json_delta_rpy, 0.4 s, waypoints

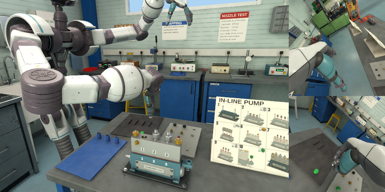R 562 31 144, 1 0 -100, -29 96 0, 18, tips 22 38 153, 33 76 154, 8 75 154. L 638 371 630, -1 0 -100, -96 -27 1, 119, tips 21 14 152, 30 -130 154, 6 -130 154. Base. Camera 873 -817 540, -36 88 -32, 93 37 -3

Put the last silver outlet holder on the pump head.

{"right": {"position": {"x": 35.9, "y": -137.9, "z": 47.6}, "rotation": {"roll": -0.3, "pitch": 0.5, "yaw": 11.7}, "grip": 0.02, "thumb": {"thumb_x": 1.6, "thumb_y": 15.8, "thumb_z": -4.5}, "index": {"index_x": -0.6, "index_y": -8.0, "index_z": -2.0}, "middle": {"middle_x": -0.2, "middle_y": -7.8, "middle_z": -3.0}}, "left": {"position": {"x": -0.2, "y": -0.1, "z": 0.4}}, "base": {"forward": 0.1, "left": 0.0, "turn_left": 0.0}}
